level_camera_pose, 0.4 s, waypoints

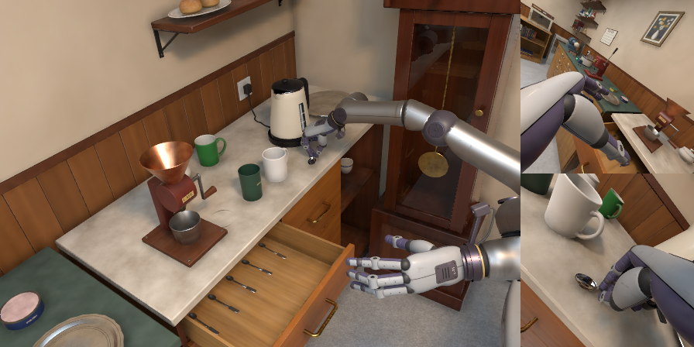R 110 781 1256, -6 99 16, -92 -12 37, 1, tips 16 42 137, 23 59 138, 5 60 137, -11 28 79. L 154 580 557, -69 32 65, 71 16 68, 106, tips 17 12 136, 28 -115 137, 6 -116 138, -18 -116 134. Camera 1659, -6 56 83, 99 11 0
R527695564494599516408488537001t500500500i500500500m500500500r500500500 L539645389431532565571516568106t500500500i500500500m500500500r500500500

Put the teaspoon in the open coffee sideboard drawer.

R527688564492598518408486537000t501508497i500494498m500497498r500499492
